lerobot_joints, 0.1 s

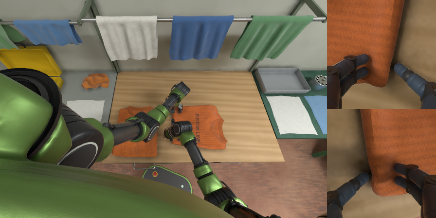R joints -42 0 86 26 -71 106, 373 63 829, 14 -15 -98, 32 -93 19, 40, tips 0 -29 146, 12 27 147, -12 28 147. L joints -13 24 53 -22 -96 -57, 558 127 826, 0 -21 -98, -35 92 -19, 40, tips 0 29 145, 12 -28 147, -12 -28 146. Torso joints 757. Base. Head 22 62. Camera 93 24 1744, 43 18 -88, 37 -93 0
{"right_j1.pos": -41.9, "right_j2.pos": 0.1, "right_j3.pos": 85.6, "right_j4.pos": 26.1, "right_j5.pos": -71.5, "right_j6.pos": 105.6, "right_grip.pos": 32, "right_thumb_x.pos": 0.0, "right_thumb_y.pos": -29.4, "right_thumb_z.pos": 145.8, "right_index_x.pos": 11.5, "right_index_y.pos": 27.5, "right_index_z.pos": 146.7, "right_middle_x.pos": -11.5, "right_middle_y.pos": 28.1, "right_middle_z.pos": 146.6, "left_j1.pos": -12.7, "left_j2.pos": 24.1, "left_j3.pos": 53.2, "left_j4.pos": -21.9, "left_j5.pos": -96.4, "left_j6.pos": -57.0, "left_grip.pos": 32, "left_thumb_x.pos": 0.0, "left_thumb_y.pos": 29.2, "left_thumb_z.pos": 145.3, "left_index_x.pos": 11.5, "left_index_y.pos": -28.1, "left_index_z.pos": 146.7, "left_middle_x.pos": -11.5, "left_middle_y.pos": -28.2, "left_middle_z.pos": 146.4, "t1.pos": 757.1, "forward.pos": 0.0, "left.pos": 0.0, "turn_left.pos": 0.0, "pan.pos": 22.0, "tilt.pos": 62.0}

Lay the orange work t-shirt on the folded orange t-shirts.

{"right_j1.pos": -42.0, "right_j2.pos": 0.1, "right_j3.pos": 85.5, "right_j4.pos": 26.0, "right_j5.pos": -71.4, "right_j6.pos": 105.6, "right_grip.pos": 32, "right_thumb_x.pos": 0.0, "right_thumb_y.pos": -29.7, "right_thumb_z.pos": 145.7, "right_index_x.pos": 11.5, "right_index_y.pos": 27.4, "right_index_z.pos": 146.8, "right_middle_x.pos": -11.5, "right_middle_y.pos": 27.8, "right_middle_z.pos": 146.5, "left_j1.pos": -12.7, "left_j2.pos": 24.4, "left_j3.pos": 51.8, "left_j4.pos": -21.8, "left_j5.pos": -95.7, "left_j6.pos": -56.6, "left_grip.pos": 32, "left_thumb_x.pos": 0.0, "left_thumb_y.pos": 28.9, "left_thumb_z.pos": 145.3, "left_index_x.pos": 11.5, "left_index_y.pos": -28.2, "left_index_z.pos": 146.6, "left_middle_x.pos": -11.5, "left_middle_y.pos": -28.7, "left_middle_z.pos": 146.9, "t1.pos": 757.1, "forward.pos": 0.0, "left.pos": 0.1, "turn_left.pos": 0.0, "pan.pos": 22.0, "tilt.pos": 62.0}
